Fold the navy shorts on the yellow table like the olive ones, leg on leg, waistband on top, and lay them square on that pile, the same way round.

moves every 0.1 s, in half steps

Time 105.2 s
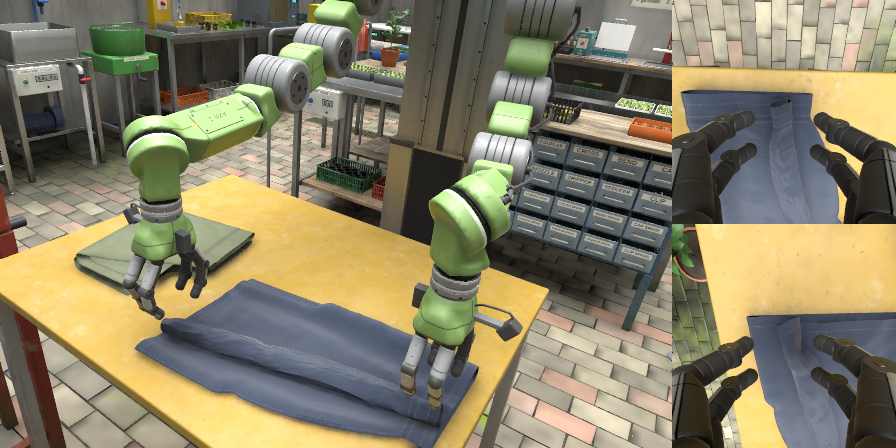C527 R440630420500600500556500583056t518464646i518536646m482536646r482464646e476556489 L542630383500600499445500417055t518536646i518464646m482464647r482536647e573576455

R500468500 L496468497
R500468500 L496468497
R500470502 L498470498
R500474502 L498474498
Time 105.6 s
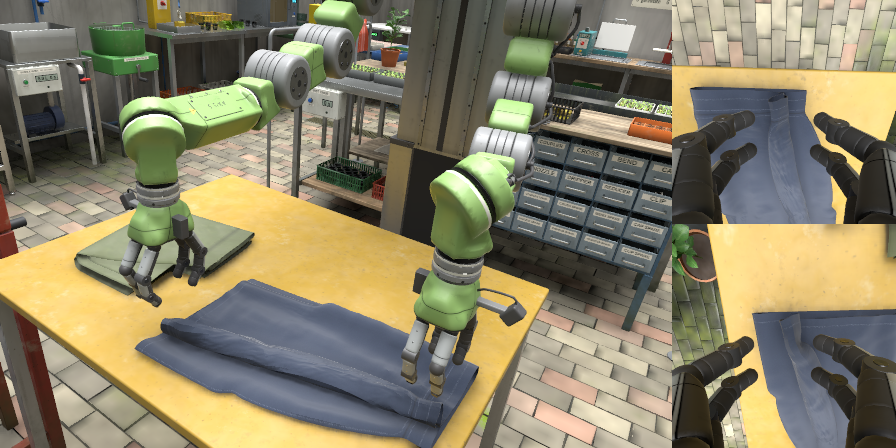C527 R439624420500600500556500583056t518464646i518536646m482536646r482464646e476554488 L541624382500600499445500417055t518536646i518464646m482464647r482536647e572573453

R500478502 L500478500
R500486502 L500486502
hold
hold
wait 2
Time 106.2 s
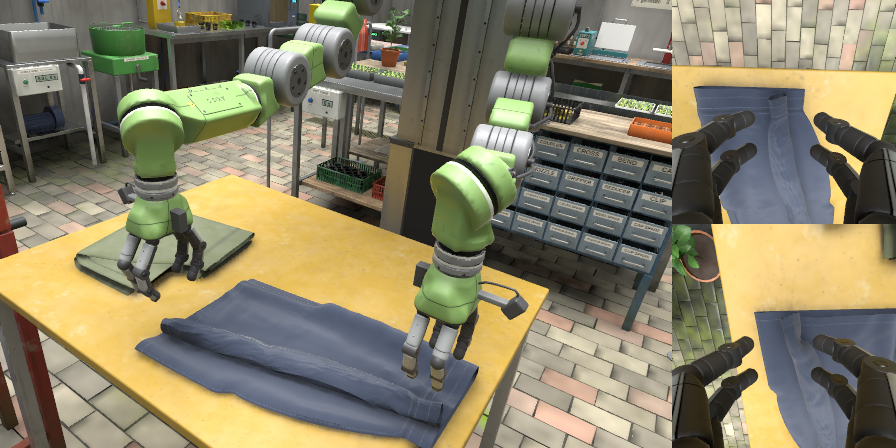C527 R439622420500600500556500583056t518464646i518536646m482536646r482464646e475553488 L541622382500600500445500417055t518536646i518464646m482464647r482536647e572571453

B501501500
B503503500
B504504500
B505505500
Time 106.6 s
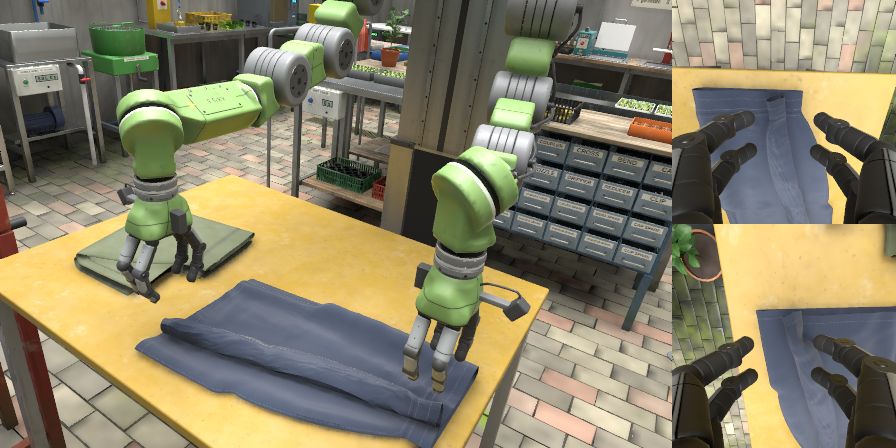C527 R439621418500600500556500583056t518464646i518536646m482536646r482464646e476553487 L541621381500600500445500417055t518536646i518464646m482464647r482536647e572571451

B506506500
B507507500
B507507500
L502498502 B507507500
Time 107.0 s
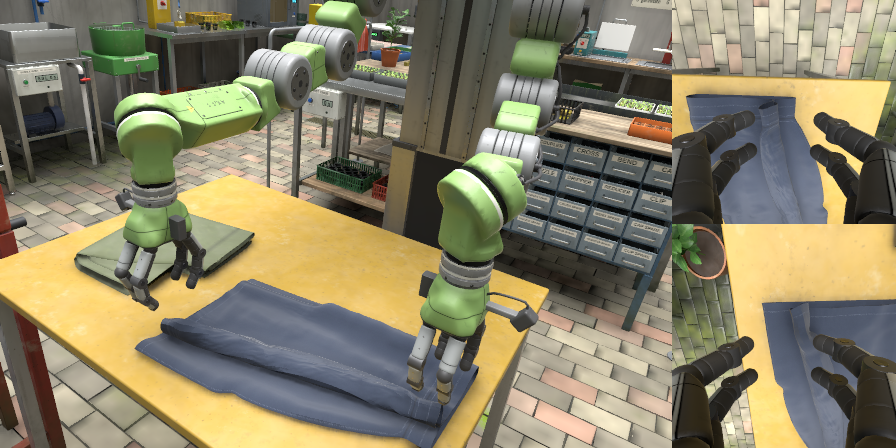C527 R440622414500600500556500583056t518464646i518536646m482536646r482464646e476553483 L542622376500600500445500417055t518536646i518464646m482464647r482536647e573571447

B507506500
B507506500
B506505500
R501498504 B504505500
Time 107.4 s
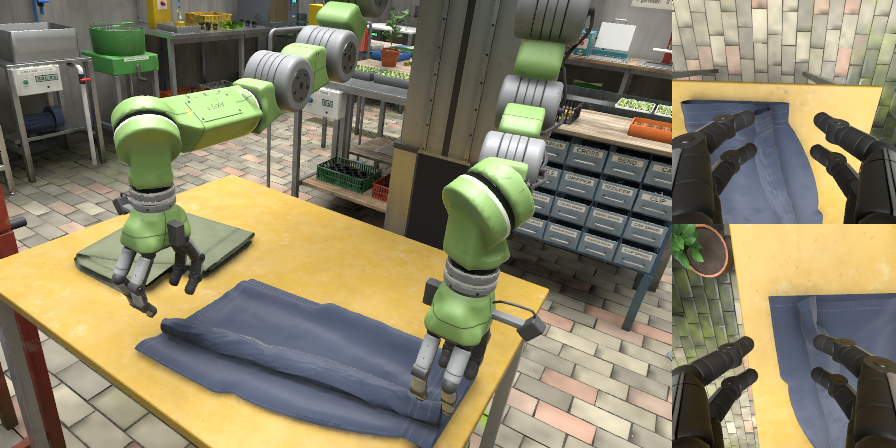C527 R441622410500600500556500583056t518464646i518536646m482536646r482464646e477553479 L543622373500600500445500417055t518536646i518464646m482464647r482536647e573571443

B503503500
B502502500
hold
hold
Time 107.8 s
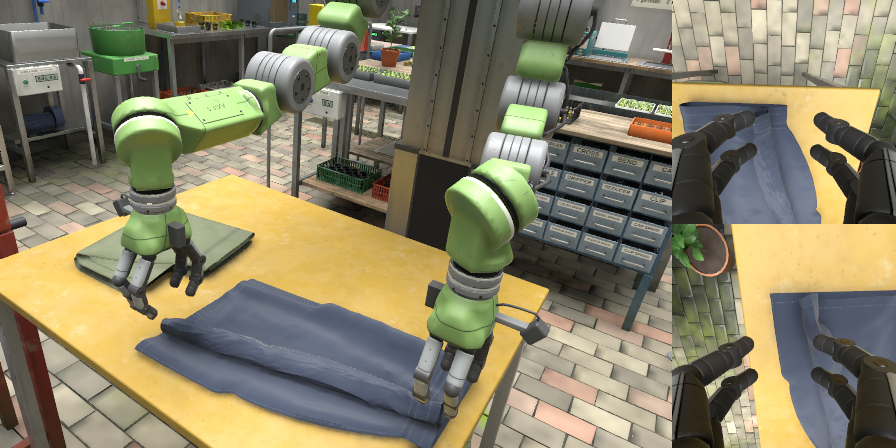C527 R441622409500600500556500583056t518464646i518536646m482536646r482464646e477553478 L543622371500600500445500417055t518536646i518464646m482464647r482536647e574571442

hold
hold
hold
hold
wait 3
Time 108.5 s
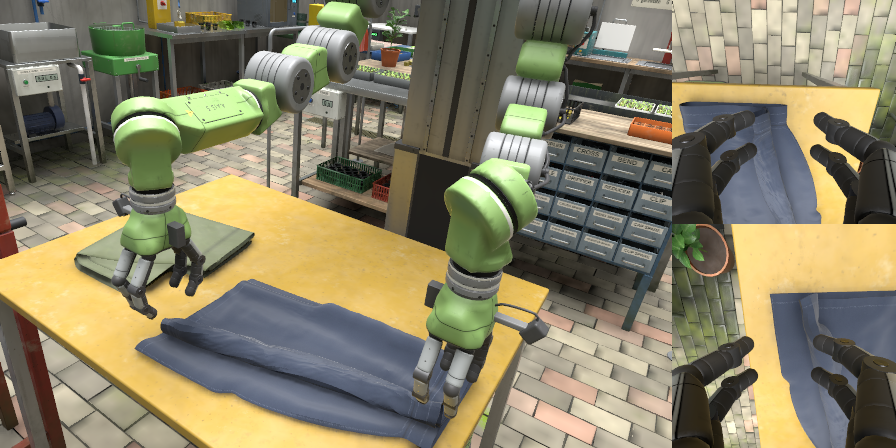C527 R441622409500600500556500583056t518464646i518536646m482536646r482464646e477553478 L543622372500600500445500417055t518536646i518464646m482464647r482536647e574571442

hold
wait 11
R507498507500506500500t500494500i500506500m500506500r500494500 L498498512500508500500t500506500i500494500m500494500r500506500
R514498513500514500500t500489500i500511500m500512500r500488500 L496498522500516500500t500511500i500489500m500489500r500511500
R515498515500518500500t500484500i500517500m500517500r500483500 L495498527500520500500t500516500i500484500m500484500r500516500
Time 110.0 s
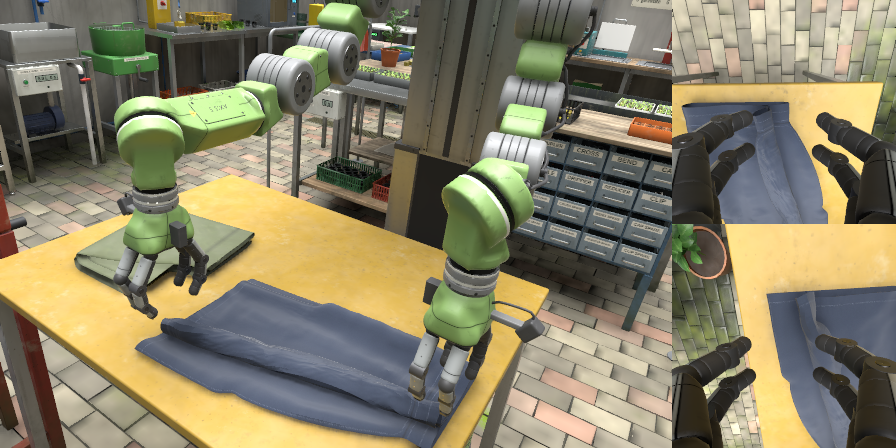C527 R442622410500600500560500580065t518459646i518540646m482540646r482460646e478554479 L543622374500600500440500420064t518541646i518460646m482460647r482540647e574572444

R517498516500520500500t500482500i500518500m500519500r500481500 L494500529500522500500t500518500i500482500m500482500r500518500
R517500516500520500500t500483500i500519500m500519500r500481500 L494500531500522500500t500519500i500481500m500481500r500519500
R519502516500522500500t500481500i500519500m500519500r500481500 L494502531500524500500t500517500i500481500m500481500r500519500
R521500516500524500500t500485501i500518500m500517500r500483500 L492502533500526500500t500517500i500482500m500482500r500518500
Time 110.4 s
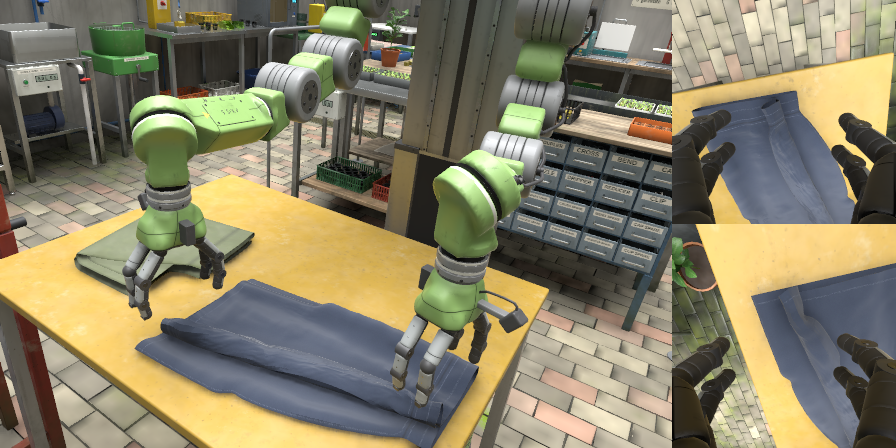C527 R446622413500600500572500570109t518437647i518562647m482563647r482437647e481559482 L541622380500600499427500432109t518563647i518438647m482438647r482562647e575573449

R523502519500524500500t500491501 L491502535500528500500t500510500
R522502521500524500500t500494500i500505500 L493504535500530500500t500506500
R522504523500526500500t500497499 L493506535502530500500m500499500r500501500
R522504523500528500500t500498499 L491506535502530500500
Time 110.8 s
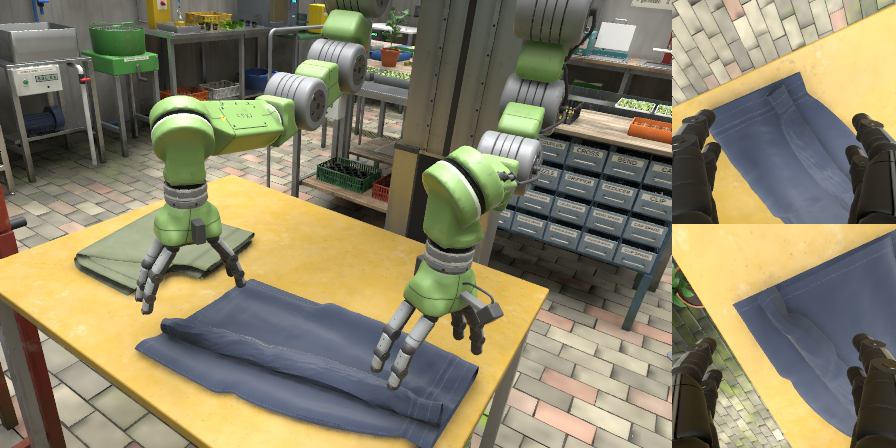C527 R451622417499600500584501555126t518426647i518574647m482574647r482426647e485564487 L539623387500600500413500450126t518574647i518426647m482426647r482574647e576575454

R524504521500528498500 L491506535500532500500
R524504521500528498500 L491508535500532500500
R524506523500528500500 L491508535500532500500
R524506523500530500500 L494508533500532500500
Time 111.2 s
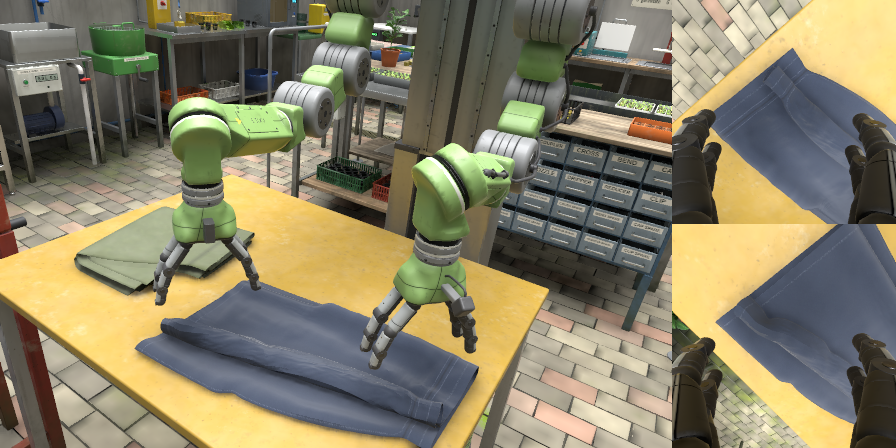C527 R456624421500600499594500535126t518426646i518574647m482574647r482426647e488569492 L537625394500600500404500473126t518574647i518426647m482426647r482574647e577576460

R526508525502530500500 L494508531500532500500
R524508525502528500500 L494512531502532500500
R524510523500528498500 L494512531502532500500
R522514523500528500500 L492516529500532500500
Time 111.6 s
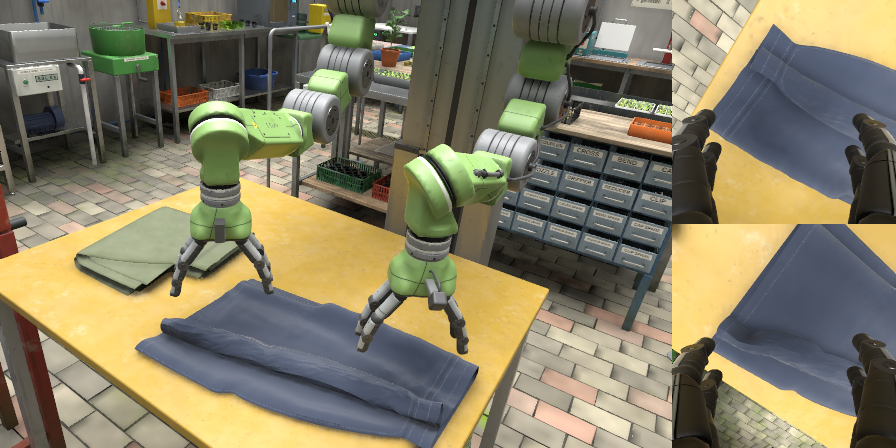C527 R460625426500600500599500516126t518426646i518574647m482574647r482426647e492573497 L536627400500600500400500494126t518574647i518426647m482426647r482574647e578577464

R522518523500526500500 L493520527500530500500
R522522523500526500500 L495522526500528500500
R522526523500524500500 L495522524500528500500
R520528522500522500500 L495524524500526500500
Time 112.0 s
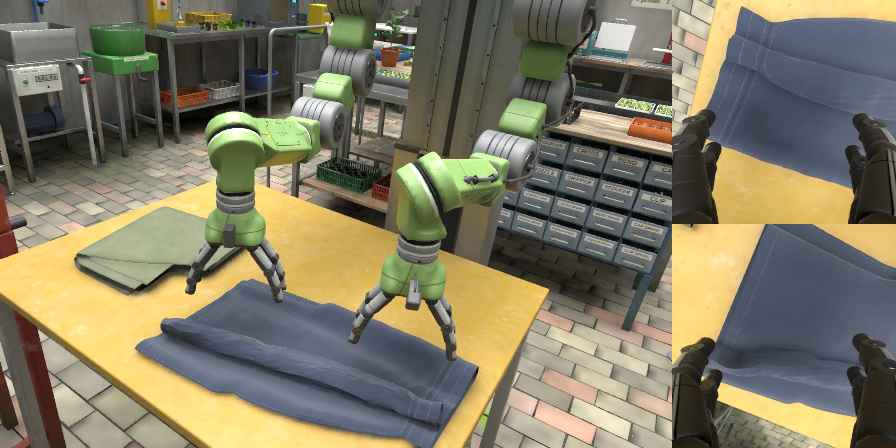C527 R466631431499600500600501493126t518426646i518574647m482574647r482426647e495578502 L534633406500600500402500520126t518574647i518426647m482426647r482574647e580579468

R518530522500522498500 L496522520500526502500
R517528519500522498500 L497522518500524502500
R515526517500520500500 L499522518500522500500
R515524517500518500500 L497520518500520500500
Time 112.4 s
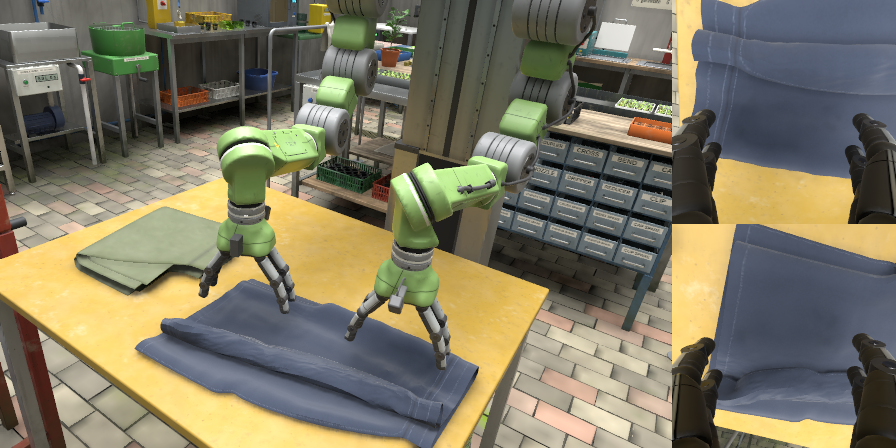C527 R469637435500600500597500477126t518426646i518574647m482574647r482426647e497582507 L533638410500600500407500538126t518574647i518426647m482426647r482574647e581580471

R513522517500514500500 L497518514500516500500
R508512510500508500500 L500510508500510500500
hold
hold
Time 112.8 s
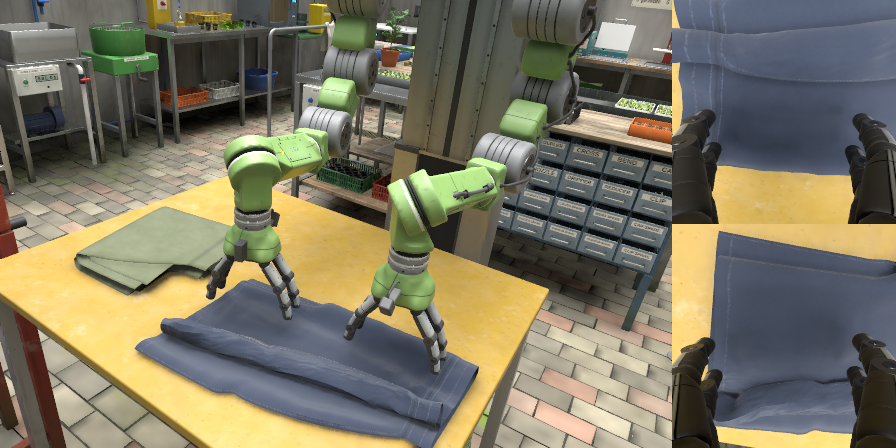C527 R471640437500600500595500470126t518426646i518574647m482574647r482426647e498584509 L532640412500600500411500545126t518574647i518426647m482426647r482574647e581581472

hold
R500506500 L500506500
R500514500 L498514498
R498516500 L498516498
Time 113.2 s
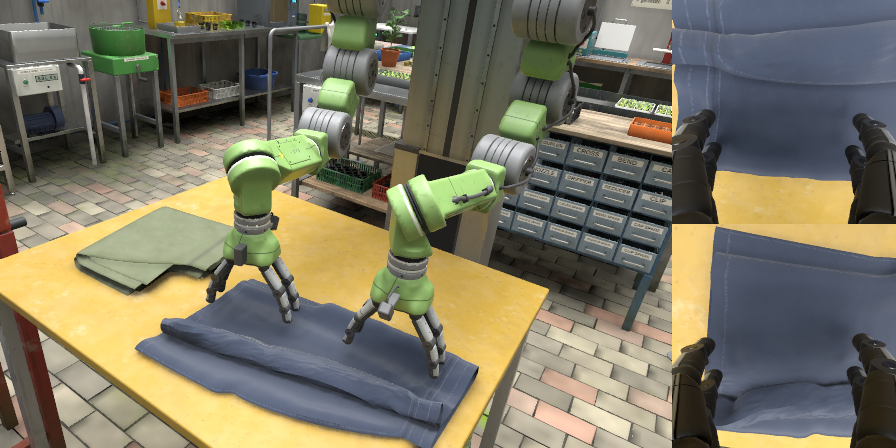C527 R471643437500600500595500470126t518426646i518574647m482574647r482426647e498584509 L532643412500600500411500545126t518574647i518426647m482426647r482574647e581581471

R498516498 L498514498
R498516498 L500516498
R500516500 L500516498
R500516500 L498514498
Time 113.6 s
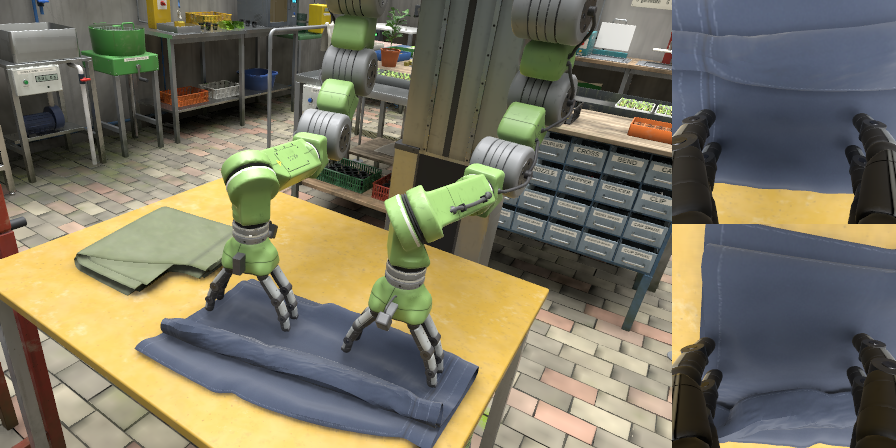C527 R470646436500600500595500470126t518426646i518574647m482574647r482426647e498585508 L532646411500600500411500545126t518574647i518426647m482426647r482574647e581582471

R498514498 L498514498
R498508491 L495508493
R494502487 L492502486
R493498484 L491498484
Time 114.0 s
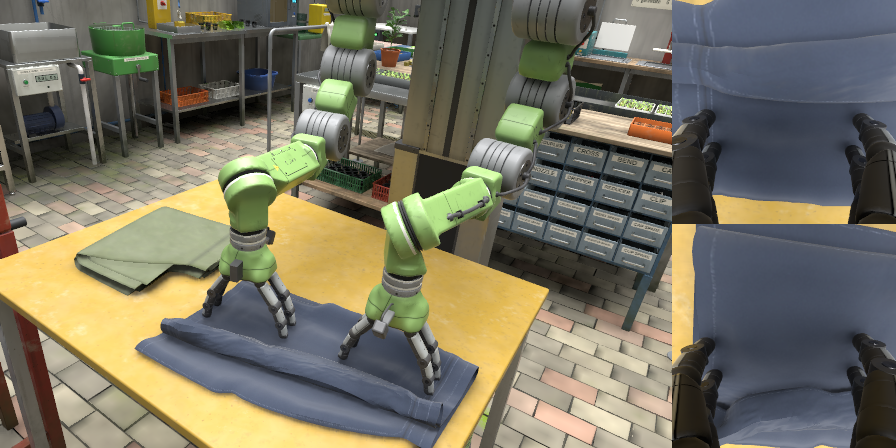C527 R469648434500600500595500470126t518426646i518574647m482574647r482426647e497584506 L530648408500600500411500545126t518574647i518426647m482426647r482574647e579583469

R495498485 L493498484
R495498485 L493498484
R495498485 L491498484
R493498484 L491498484
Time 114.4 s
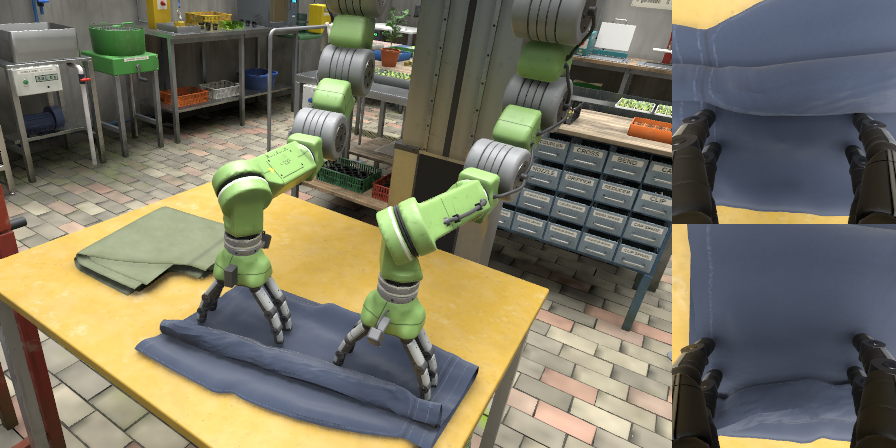C527 R468648430500600500595500470126t518426646i518574647m482574647r482426647e496583502 L528648404500600500411500545126t518574647i518426647m482426647r482574647e577582465

R492498486 L491498482
R492498486 L493500484
R493498484 L493498484
R495500485 L491498484
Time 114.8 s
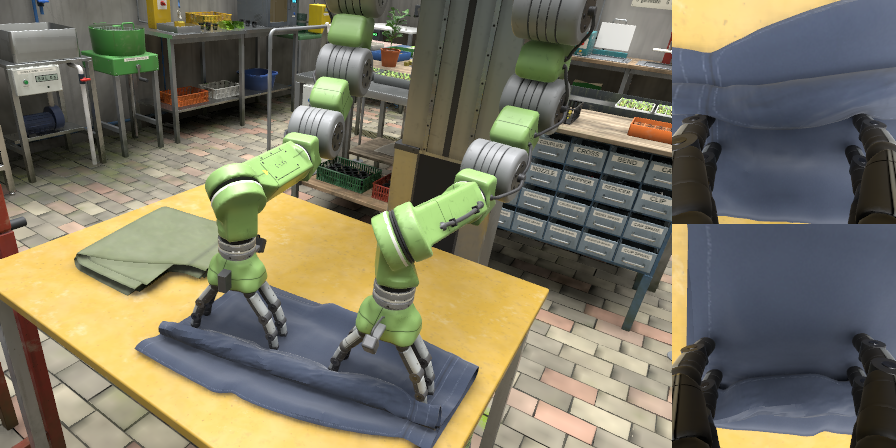C527 R466648427500600500595500470126t518426646i518574647m482574647r482426647e494581499 L527648401500600500411500545126t518574647i518426647m482426647r482574647e574581462

R495498485 L491498484
R494498487 L491498484
R493496484 L493498484
R493498484 L493498484
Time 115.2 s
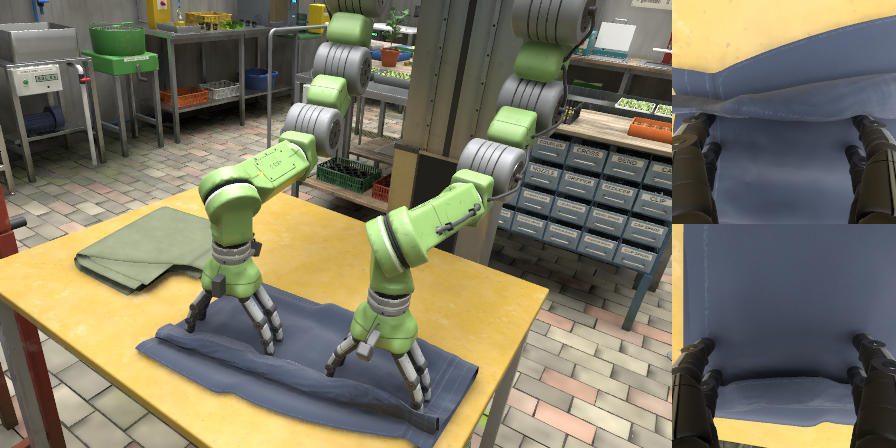C527 R465648422500600500595500470126t518426646i518574647m482574647r482426647e493579495 L524648396500600500411500545126t518574647i518426647m482426647r482574647e572580458

R495498485 L491498484
R495498485 L491498484
R495498485 L491498484
R492498486 L493498484
